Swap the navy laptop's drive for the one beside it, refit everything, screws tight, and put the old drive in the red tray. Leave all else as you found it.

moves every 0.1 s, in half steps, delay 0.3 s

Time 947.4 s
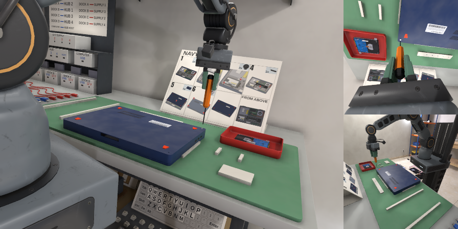C516 R532526418500600500407500537018e483445356

R503500494500614500500
R502500492500614500500
R500498491501614502500
R498500492501614502500
R498500492500614500500
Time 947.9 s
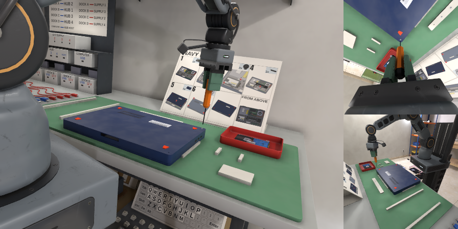C516 R533526416500600500485500599018e483445355

R496500493500614500500
R494500494500616500500
R494500497500614500500
R494498497500614500500
R492498498501614502500
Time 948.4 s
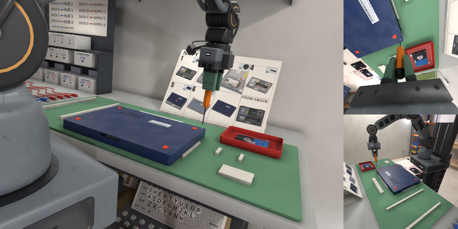C516 R533526414500600500571500571018e483444354

R491500500501614502500
R492500502500606500500
R497500502500568500500
R498500501500526500500
R500500500
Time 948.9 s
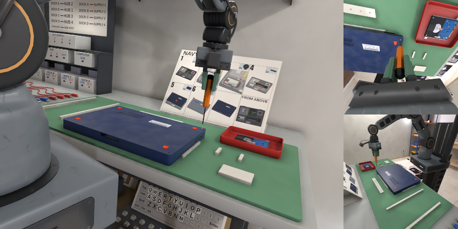C516 R531526414500600500594500467018e481443353

hold
R500500500500500500500
hold
R500500500
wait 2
R500504500
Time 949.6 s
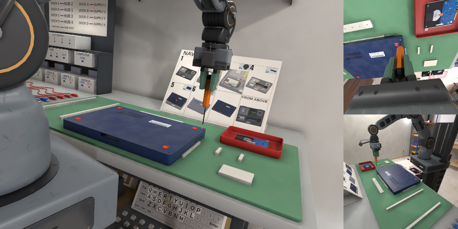C516 R530526414500600500590500456018e481443353

R499510498
R499512498
R500510500
hold
hold
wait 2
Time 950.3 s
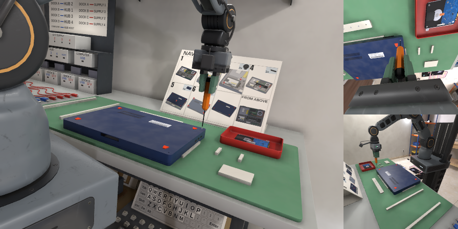C516 R530528414500600500590500456018e482443354

hold
R500502500
R502506499500494500500
R503506498500452500500
R507504496500406500500
R508504498499380498500
R510506501499376498500
